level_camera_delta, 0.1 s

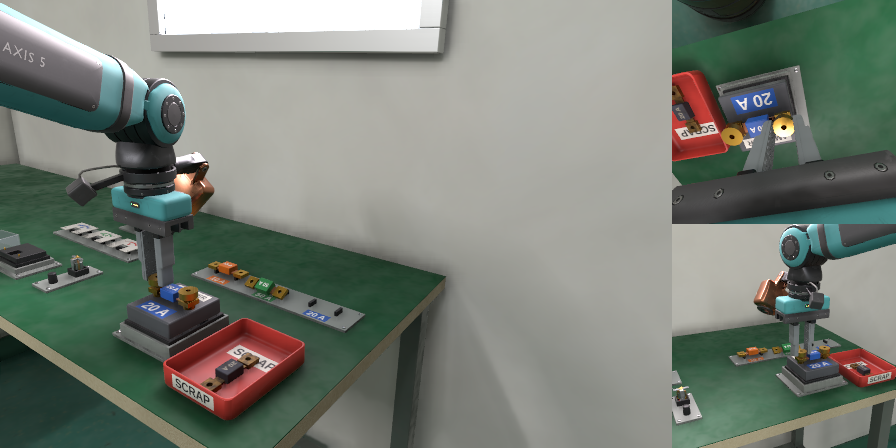R -243 273 586, 0 100 0, -84 0 54, 23. Camera 359, 1 31 95, 100 -4 0

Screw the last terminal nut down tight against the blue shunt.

R500500500500566500477
